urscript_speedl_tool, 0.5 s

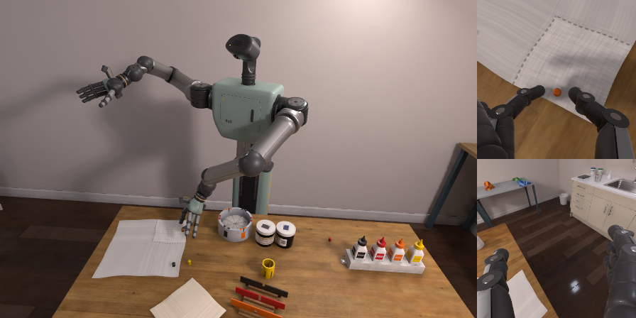R -602 399 1177, -56 34 -75, -81 -3 59, 126, tips 0 -75 145, 23 74 147, 0 74 147, -23 74 147. L -222 960 1050, -49 82 -30, -44 6 90, 30, tips 0 25 145, 23 -103 129, 0 -23 146, -23 -98 133. Base. Camera 1007, 2 49 87, 100 -5 0

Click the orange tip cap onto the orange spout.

speedl(in_tool([0.000, 0.000, 0.000, 0.00, 0.00, 0.00]), a=5) # right
rq_move(0) # right
set_thumb([0.000, 0.000, 0.000]) # right
set_index([0.000, 0.000, 0.000]) # right
set_middle([0.000, 0.000, 0.000]) # right
set_ring([0.000, 0.000, 0.000]) # right
speedl(in_tool([-0.005, -0.001, 0.005, 0.00, 0.00, 0.00]), a=5) # left
rq_move(194) # left
set_thumb([0.000, 0.000, 0.000]) # left
set_index([0.000, 0.000, 0.000]) # left
set_middle([0.000, 0.000, 0.000]) # left
set_ring([0.000, 0.000, 0.000]) # left
set_base([0.000, 0.000, 0.000])
